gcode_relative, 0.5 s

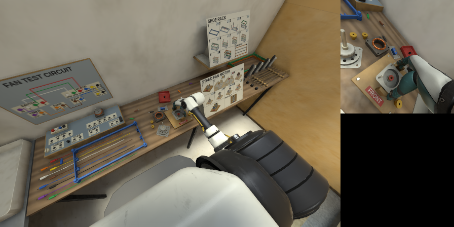R 454 -335 873, -1 0 -100, 95 30 -1, 91, tips 13 -8 124, 23 102 125, 7 94 126, -10 40 66, -21 39 59. Base. Head -29 55. Camera 53 -38 1553, 50 -28 -82, -49 -87 0

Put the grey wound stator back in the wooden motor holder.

G91 G1 X6.9 Y14.5 Z17.8 A0.0 B0.1 C-1.7 S96.0
M100 (thumb) 0.0 1.7 0.4
M100 (middle) 0.3 -2.6 1.4
